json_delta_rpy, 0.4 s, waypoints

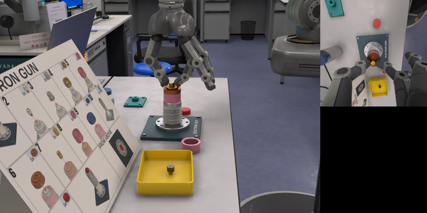R 389 489 144, 0 0 -100, -100 -5 0, 13, tips 0 -21 176, 30 94 176, 0 15 177, -30 103 173. Camera 109 1430 427, 30 -89 -34, -95 -31 -2

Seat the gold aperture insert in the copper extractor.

{"arm": {"position": {"x": -0.3, "y": 0.1, "z": -0.3}, "grip": 0.14, "thumb": {"thumb_x": 0.0, "thumb_y": -2.7, "thumb_z": 0.0}, "index": {"index_x": 0.0, "index_y": 13.7, "index_z": -7.0}, "middle": {"middle_x": 0.0, "middle_y": 5.9, "middle_z": 1.0}, "ring": {"ring_x": 0.0, "ring_y": 10.0, "ring_z": -6.8}}}
